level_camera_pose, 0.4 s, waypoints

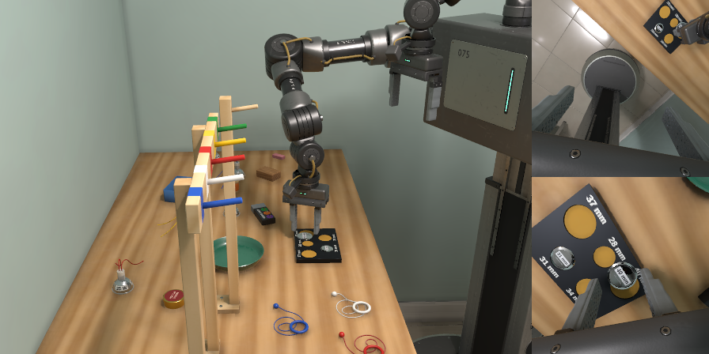R 92 727 1284, -1 100 -4, -94 1 33, 49. L 316 374 1188, 0 100 0, -47 0 88, 110. Base. Camera 769, -1 41 91, 100 2 0
R523682571499600496406501533049 L579594547500600500453500588110 B500500500

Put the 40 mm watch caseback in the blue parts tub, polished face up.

R523686571500600500406500533049
